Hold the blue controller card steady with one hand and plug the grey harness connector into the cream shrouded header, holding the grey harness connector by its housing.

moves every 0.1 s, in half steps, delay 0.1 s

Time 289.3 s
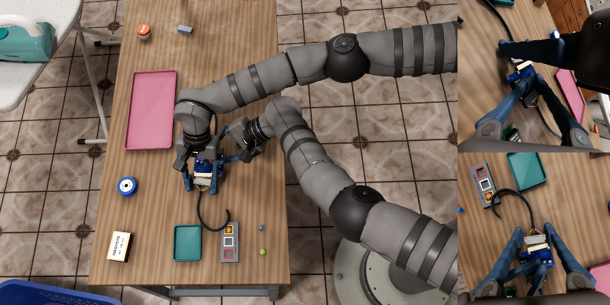C565 R459753342493591460401500517048e544675383 L461751361419557484447441561000e541677302

R514500498499484499500 L526512498
R511500498499488499500 L521512499
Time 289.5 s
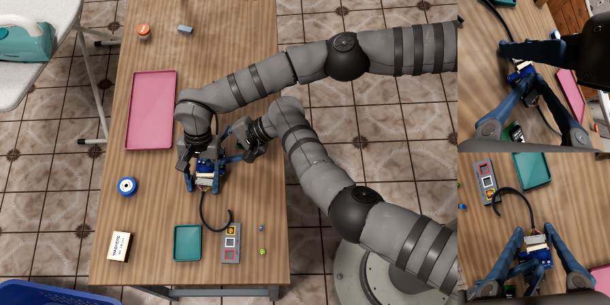C565 R461753342495591460401500512048e544675383 L463751361419556484447441561000e540677301

R509500497499490499500 L516514499
R506500500500494500500 L511518498
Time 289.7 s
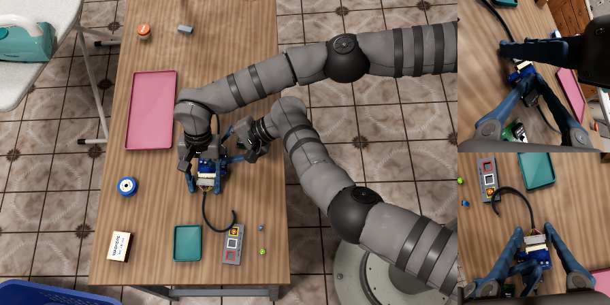C565 R461753342496591459400500509048e544675382 L463751361419556484447441561000e540676301

L510522496
L509526495
